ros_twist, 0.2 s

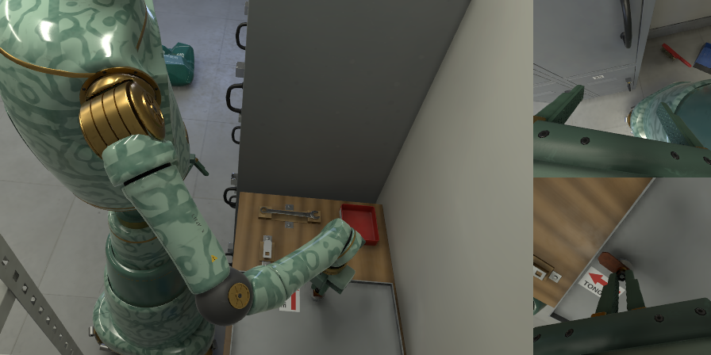R 399 -359 931, 0 0 -100, 58 -81 0, 12. L 187 193 688, 54 -22 -81, -62 -76 -21, 110. Base. Camera 68 -761 1888, 23 60 -76, 96 -26 9

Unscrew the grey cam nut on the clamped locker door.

right_twist: {linear: {x: 0.004, y: 0.001, z: 0.000}, angular: {x: 0.00, y: 0.00, z: 0.03}}
right_gripper: {position: 0.027}
left_twist: {linear: {x: 0.000, y: 0.000, z: 0.000}, angular: {x: 0.00, y: 0.00, z: 0.00}}
left_gripper: {position: 0.110}
cmd_vel: {linear: {x: 0.000, y: 0.000}, angular: {z: 0.00}}
